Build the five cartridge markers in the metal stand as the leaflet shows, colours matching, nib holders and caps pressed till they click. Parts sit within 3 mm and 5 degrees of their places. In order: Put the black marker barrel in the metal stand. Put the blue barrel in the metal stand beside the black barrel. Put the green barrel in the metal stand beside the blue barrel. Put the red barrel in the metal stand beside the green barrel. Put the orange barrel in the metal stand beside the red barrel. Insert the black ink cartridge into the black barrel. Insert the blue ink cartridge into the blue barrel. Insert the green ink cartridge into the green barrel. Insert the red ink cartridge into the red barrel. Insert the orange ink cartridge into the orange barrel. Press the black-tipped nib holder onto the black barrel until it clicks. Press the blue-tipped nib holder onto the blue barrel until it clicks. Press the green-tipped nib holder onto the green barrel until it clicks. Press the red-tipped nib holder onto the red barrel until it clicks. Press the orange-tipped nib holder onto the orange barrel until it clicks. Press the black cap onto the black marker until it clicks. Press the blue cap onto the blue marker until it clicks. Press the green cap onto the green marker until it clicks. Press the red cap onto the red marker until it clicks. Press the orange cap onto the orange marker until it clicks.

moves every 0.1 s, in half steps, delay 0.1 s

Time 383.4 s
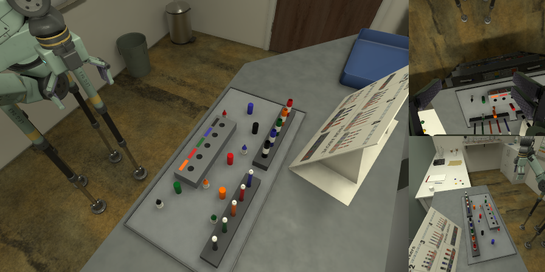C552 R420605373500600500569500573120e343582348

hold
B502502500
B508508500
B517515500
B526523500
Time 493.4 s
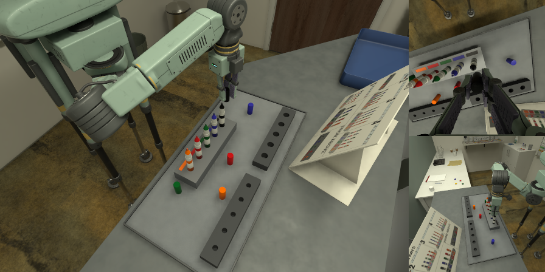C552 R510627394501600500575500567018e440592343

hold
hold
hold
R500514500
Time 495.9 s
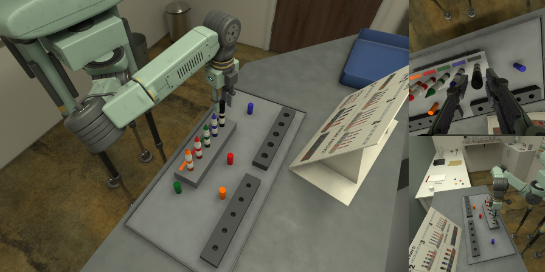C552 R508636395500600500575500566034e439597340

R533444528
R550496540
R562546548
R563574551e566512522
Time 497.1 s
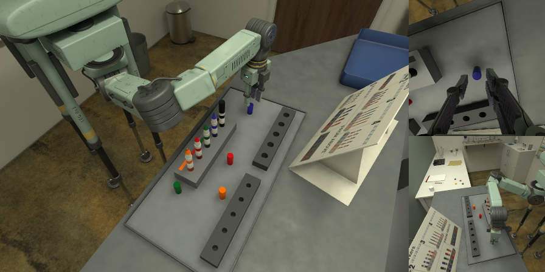C552 R535655417500600500575500566034e470600355

hold
R500526500
R500548500
R500554500
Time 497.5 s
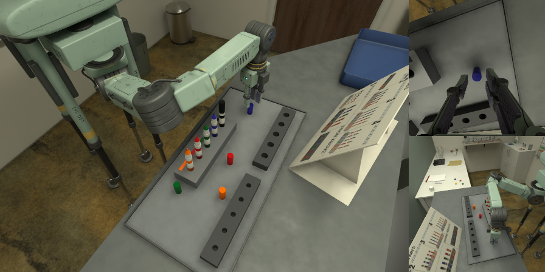C552 R535659417500600500575500566034e470601354

R500544500500500500474
R498524499
R500510500
hold
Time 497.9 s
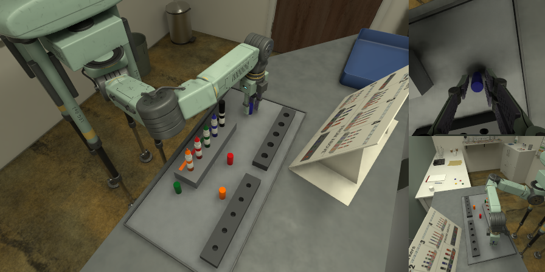C552 R535666417500600500575500566027e471605353

hold
hold
hold
hold
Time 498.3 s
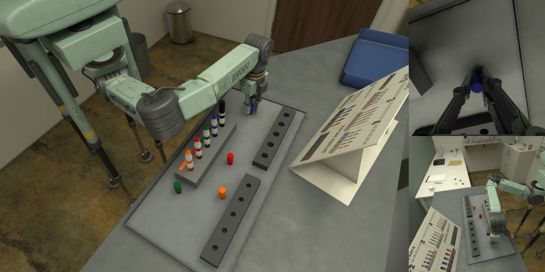C552 R535666417500600500575500566018e471605353

R496468499
R494436494
R484412484
R473406474
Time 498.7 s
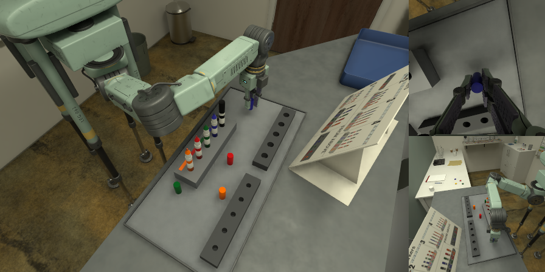C552 R534657416500600500575500566018e470602353

R462408462
R453416452
R443428445
R436436439
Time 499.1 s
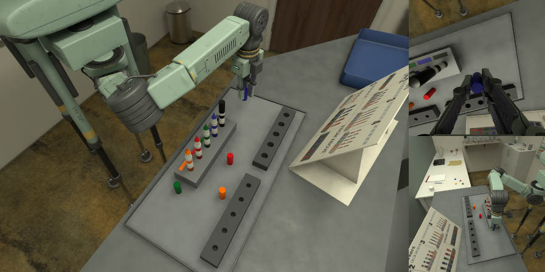C552 R525638407501600500575499566018e460595350

R435442436
R434446433e420490475
R429456430e415496476
R429472430
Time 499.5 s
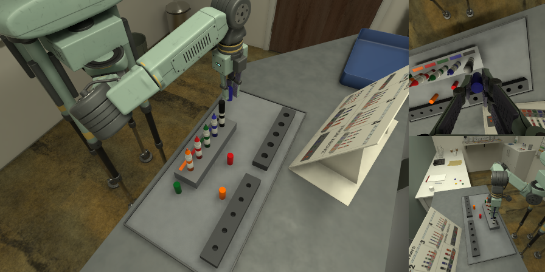C552 R511626394501600500575499566018e443592344

R446506446
R468536468
R487532487
R497512497
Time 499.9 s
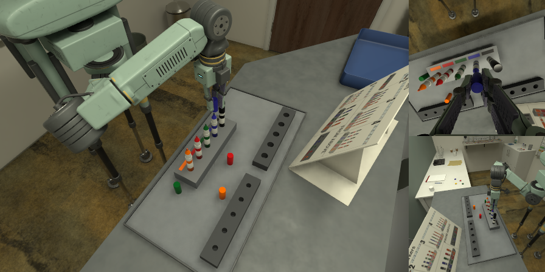C552 R501628384500600500575500566018e429596339

hold
hold
R500514500
R497530501
R497538501
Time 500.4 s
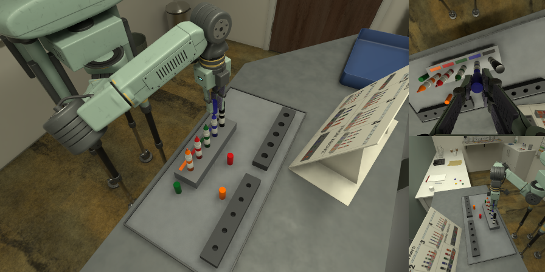C552 R501630384500600500575500566018e429597338

R500538500
R500534500
R500528500
R500524500
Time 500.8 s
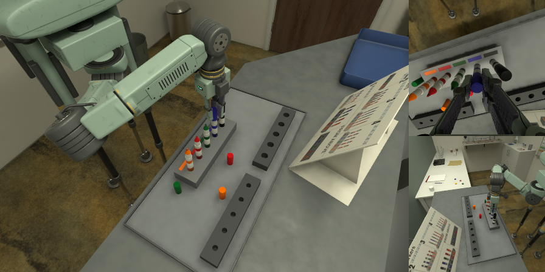C552 R501638384500600500575500566018e428601337

R500520500
R500516500
R500512500
R500506500
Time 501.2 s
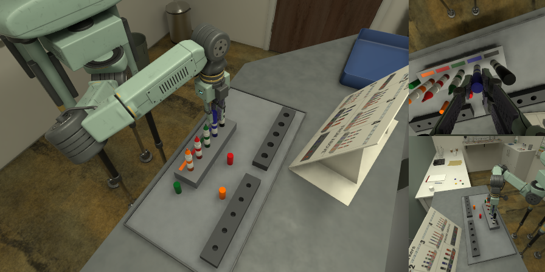C552 R501640384500600500575500566018e428602336

R500500500502500501516
R500498500
hold
hold
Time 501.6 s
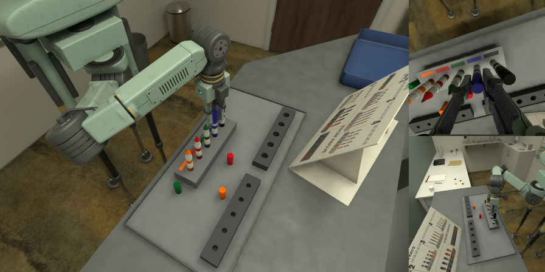C552 R501640384500600500575499566025e428603336

R500498500
hold
hold
R500486500500516500500
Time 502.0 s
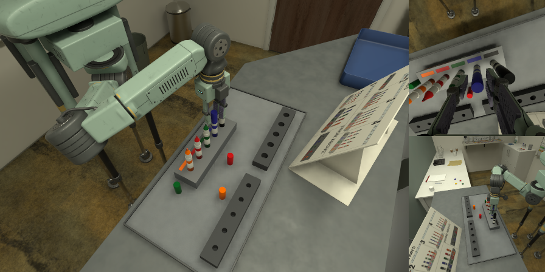C552 R501640384500600500575499566034e428603336

R500470500500530500500
R499456497500538500500
R496450492500540500500e483452520
R487456477500538500500
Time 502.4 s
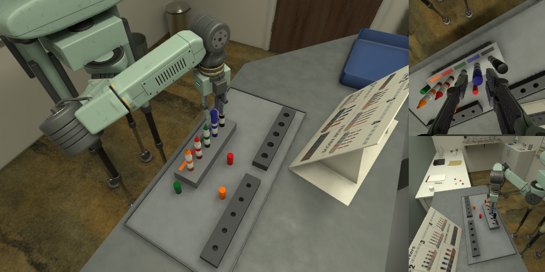C552 R501633384500600500587500549034e427598338

R475468460500538500500
R468486449499538502500
R467496447499538502500
R467502447500538500500
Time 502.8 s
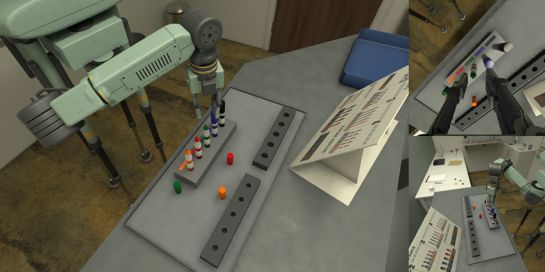C552 R496627375500600500598500522034e418592340

R467504447500536500500
R465506446500538500500
R467508447500536500500
R467510447500538500500
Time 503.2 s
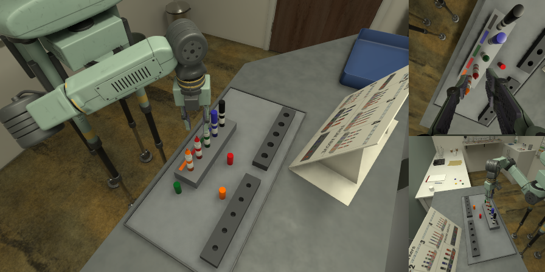C552 R488628364500600500600500494034e406593340

R467512447499538502500
R467514447499538502500e456496513
R467516447498538499500
R468522451498538499500
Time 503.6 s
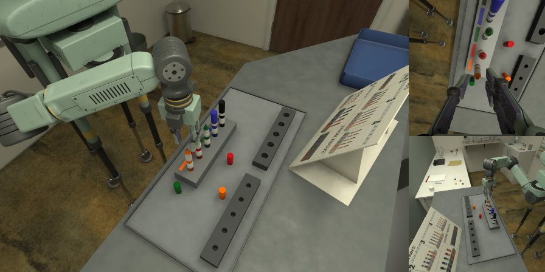C552 R482631352500600501594500467034e396593342

R471530454500538500500
R476538458500536500500
R477544463500538500500
R480550470500538500500
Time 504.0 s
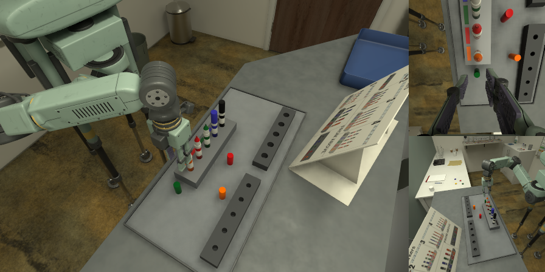C552 R475639342500600501579500439034e386596344

R485554476499538502500
R490556486499536502500
R494554492498536499500e491522495
R497544495499538497500e493534489
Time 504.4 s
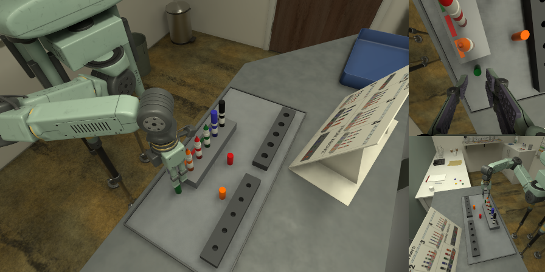C552 R473650338499600500562501422034e384598344

R499532497500536500500e496522492
R500516500500522500500e499508497
hold
hold
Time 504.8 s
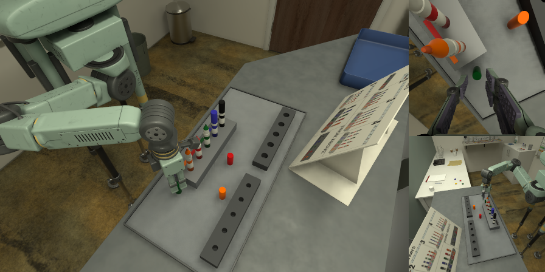C552 R473655338500600500545500411034e383602343

hold
R500524500
R500546500
R500552500
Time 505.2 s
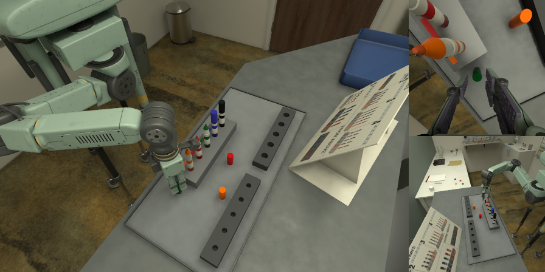C552 R472659338500600500545500411034e383603342

R500542500500500500474
R500526500
R500510500
hold
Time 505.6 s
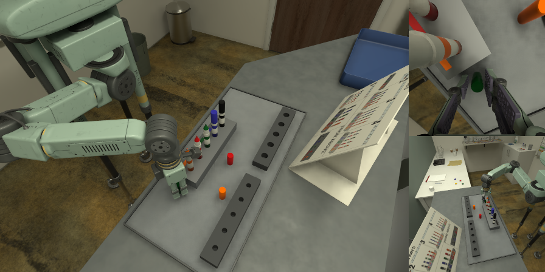C552 R472666338500600500545500411027e382607341

hold
hold
hold
hold
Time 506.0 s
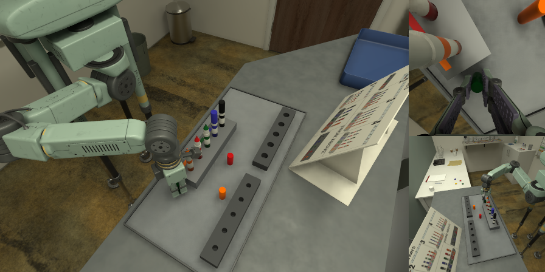C552 R473666338500600500545500411018e382607341

R500470500
R501436503
R504410506
R507400511
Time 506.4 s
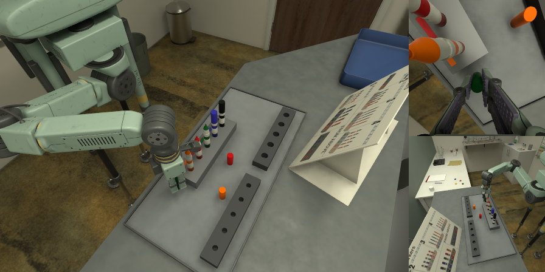C552 R473657338500600500545500411018e382604342

R513398519
R518398529
R526410542
R538420557e551474494
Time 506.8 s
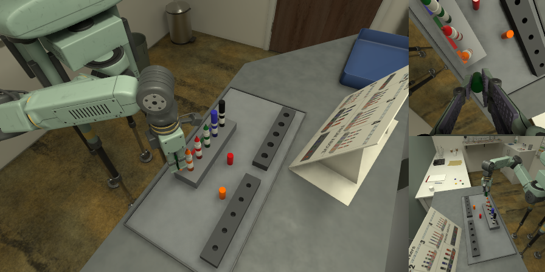C552 R476636343500600500545500411018e386594345

R547446573e561484487
R555472582e571492484
R557490589e577498484
R557502589e575496489
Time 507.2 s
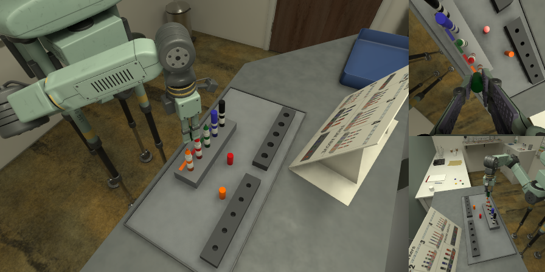C552 R486625359500600500545500411018e399589343

R545516572e566512484
R533524553e553522482
R516518527e527518488
R506506508e508506496
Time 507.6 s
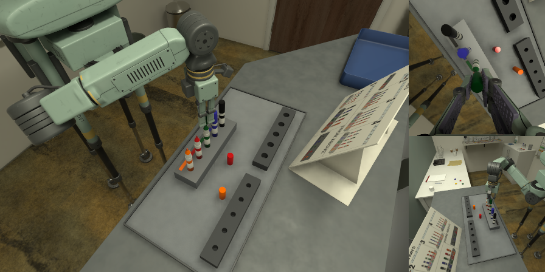C552 R495629373500600500545500411018e413591340

hold
hold
R500516500
R500530500
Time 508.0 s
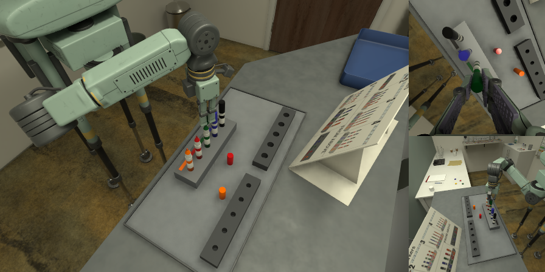C552 R495629373500600500545500411018e414591340

R500538500
R500538500
R500534500
R500528500
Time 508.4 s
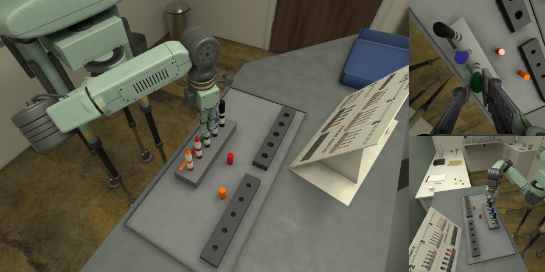C552 R495637373500600500545500411018e414594339

R500524500
R500522500
hold
hold
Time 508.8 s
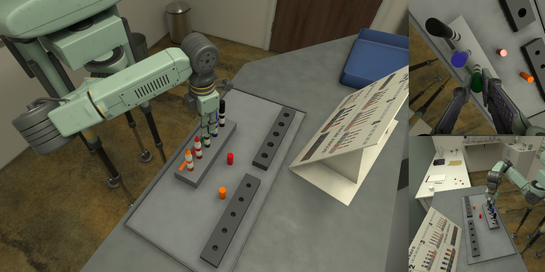C552 R495640373500600500545500411018e414596338

R500508500
R500502500500500500516
R500498500
hold
R500496500
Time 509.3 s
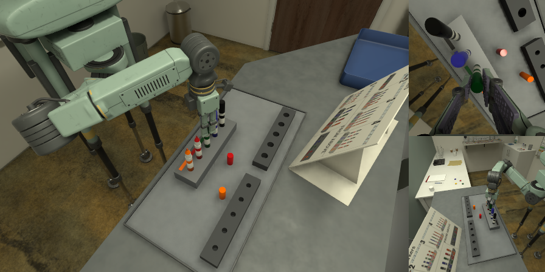C552 R495640373500600500545500411024e414596338

hold
hold
hold
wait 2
R500474500
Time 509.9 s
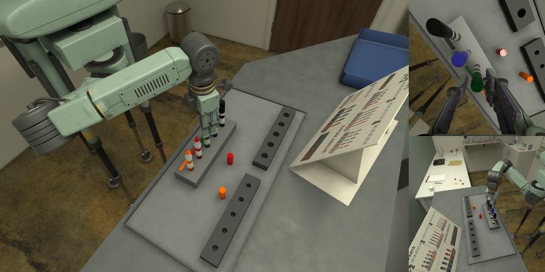C552 R495640373500600500545500411034e414596338

R503448499
R513434492
R527440484
R544482470
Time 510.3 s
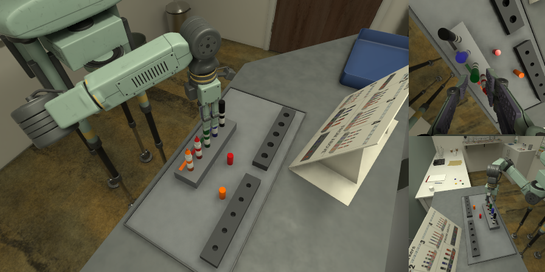C552 R497629372501600500545500411034e415592340

R556532464
R556566464
R548576470500500500500
R537586477
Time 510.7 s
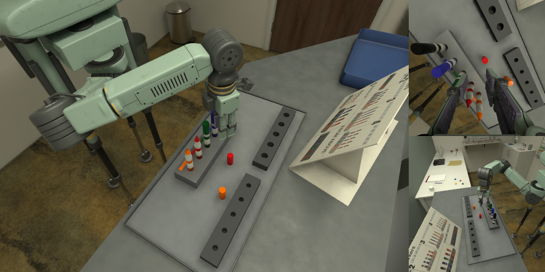C552 R508636365500600500545500411034e423594339

R529590482
R516578491
R506558496
R503530499
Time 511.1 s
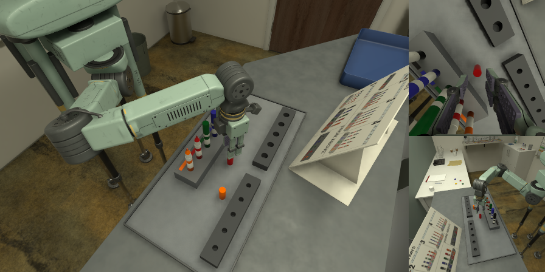C552 R513653362500600500545501411034e427602336

hold
R500500500
hold
hold
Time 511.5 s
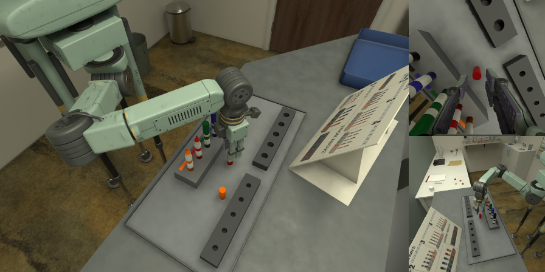C552 R513655362500600500545500411034e427604335

hold
R500524500
R500548500
R500554500
R499542502500500500474
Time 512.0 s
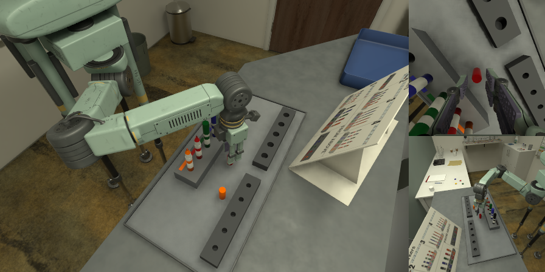C552 R513660362500600500545500411034e427606335

R499526502
R500512500
hold
R500500500
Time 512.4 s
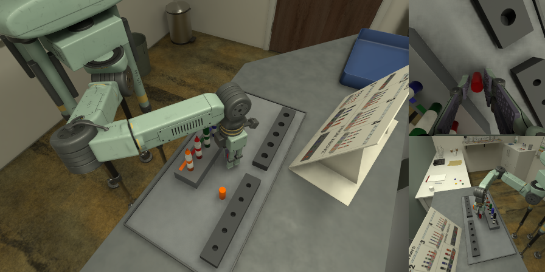C552 R513666362500600500545500411023e427609334

hold
hold
hold
hold
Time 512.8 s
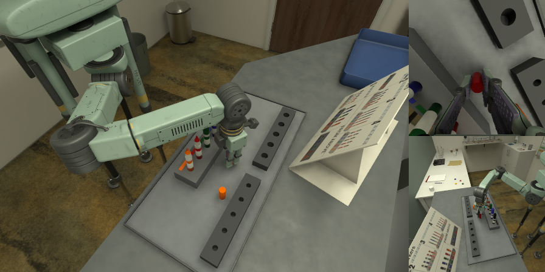C552 R513666362500600500545500411018e427609334

R496468501
R492434499
R477408499
R464402501
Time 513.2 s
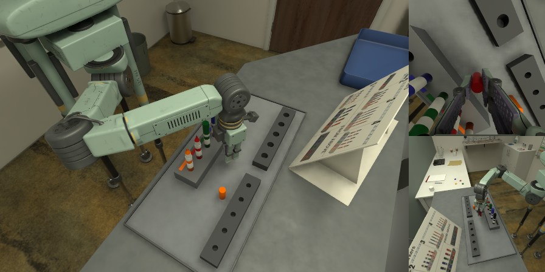C552 R512657362500600500545500411018e426605335

R447402501
R436406502
R430410502
R432420502
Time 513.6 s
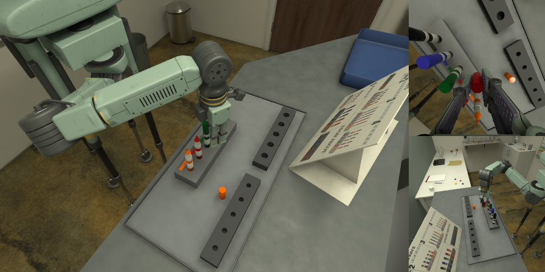C552 R500637362501600500545499411018e417597337

R441452501
R456490500
R477506501
hold
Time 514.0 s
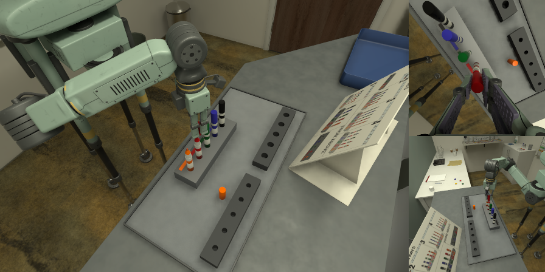C552 R489629362500600500545500411018e406594340

hold
hold
R501516498
R501530498
R500538500
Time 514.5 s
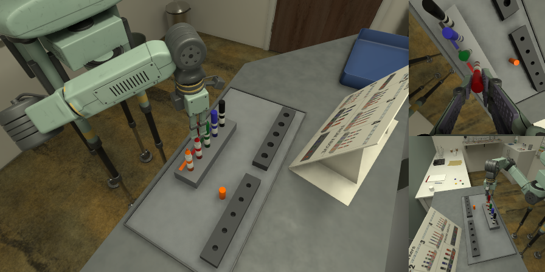C552 R489630363500600500545500411018e405595339

R499538502
R498534499
R500530500
R500524500
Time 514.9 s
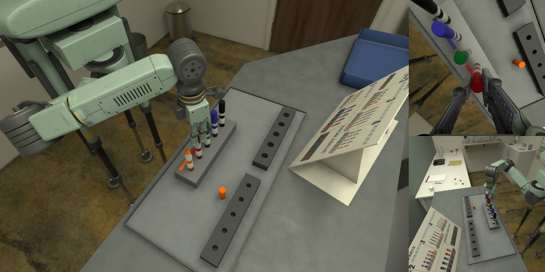C552 R488638362500600500545500411018e404598338

R500520500
R500514500
hold
R500506500
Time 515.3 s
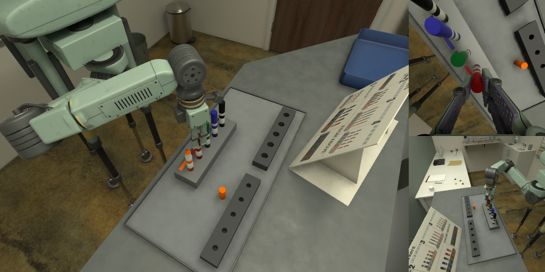C552 R488640362500600500545500411018e404599337

R500500500500500500515
R500498500
hold
hold
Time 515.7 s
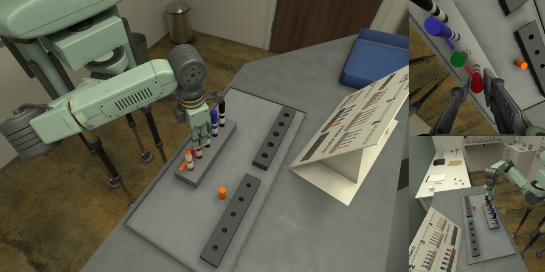C552 R489640362500600500545500411029e404599338

hold
hold
R500474500500516500500
R501448498500530500500
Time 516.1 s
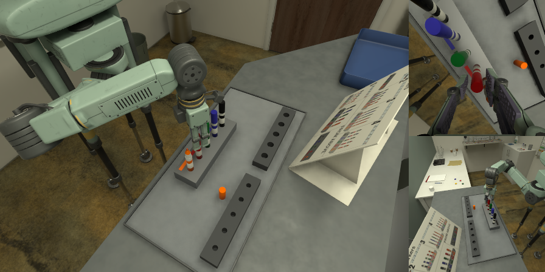C552 R488640362500600500544500410034e404599338

R504430493500536500500
R510430482502536501500
R522472461502538501500
R531524445500536500500
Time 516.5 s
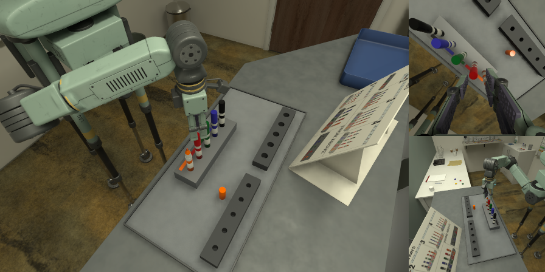C552 R490626360500600500519500402034e405590342

R536556436499536502500
R536564438498538499500e525544475
R532566441498538499500e524552472
R532568441500536500500
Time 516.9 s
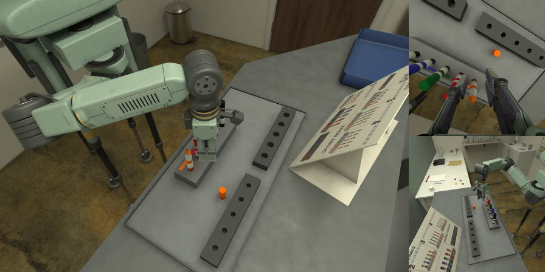C552 R497637347500600500491500400034e409593339

R534566442498536499500
R531566445498538499500
R524558460499536497500
R516548472499534497500
